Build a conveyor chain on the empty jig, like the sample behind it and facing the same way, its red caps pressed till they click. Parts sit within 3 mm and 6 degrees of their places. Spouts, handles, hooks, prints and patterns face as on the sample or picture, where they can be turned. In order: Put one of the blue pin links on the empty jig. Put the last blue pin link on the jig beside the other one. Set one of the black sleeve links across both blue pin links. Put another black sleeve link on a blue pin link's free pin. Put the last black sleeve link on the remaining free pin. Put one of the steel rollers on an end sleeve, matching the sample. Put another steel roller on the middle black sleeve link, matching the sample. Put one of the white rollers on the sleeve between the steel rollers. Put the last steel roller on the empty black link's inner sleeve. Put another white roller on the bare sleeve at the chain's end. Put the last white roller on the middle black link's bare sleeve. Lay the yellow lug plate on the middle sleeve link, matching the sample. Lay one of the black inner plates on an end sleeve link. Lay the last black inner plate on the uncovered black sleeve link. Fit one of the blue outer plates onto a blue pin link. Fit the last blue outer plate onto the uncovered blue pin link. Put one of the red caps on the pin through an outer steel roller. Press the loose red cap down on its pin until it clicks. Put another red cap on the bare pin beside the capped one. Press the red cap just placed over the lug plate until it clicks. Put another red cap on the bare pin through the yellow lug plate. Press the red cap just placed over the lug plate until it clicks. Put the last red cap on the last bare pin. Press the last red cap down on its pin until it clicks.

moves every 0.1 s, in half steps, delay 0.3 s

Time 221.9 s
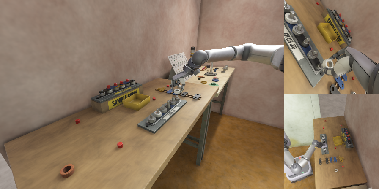C522 R546565418500600500409500541018t512518604i513559605m506538553r491536547e640521431

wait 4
R500502500
hold
hold
hold
R500506497
R498510496
R498512496
R497514497
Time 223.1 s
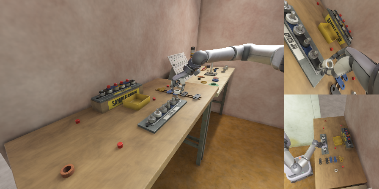C522 R546566418500600500409500541018t512518604i513559605m506538553r491536547e640521431

R499514499
R499514499
R500514500
R500514497
